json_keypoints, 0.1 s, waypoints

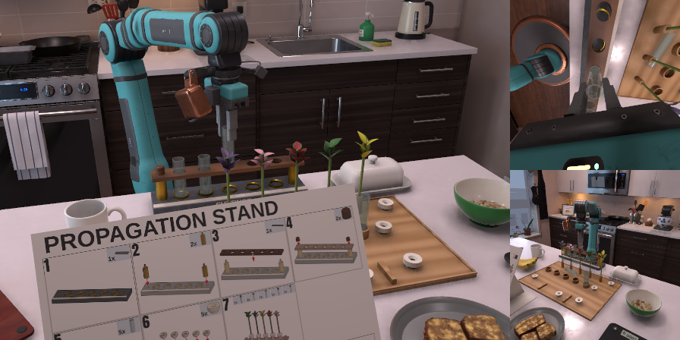R 397 180 169, 0 0 -100, 89 45 0, 27. Camera 1488 79 582, -90 14 -42, 15 99 -1
{"arm": {"points": [396.8, 179.8, 289.5, 375.7, 169.3, 169.5, 417.8, 190.5, 169.5]}}

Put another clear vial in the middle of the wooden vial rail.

{"arm": {"points": [397.4, 179.0, 266.9, 377.3, 169.1, 147.0, 416.9, 189.2, 146.9]}}
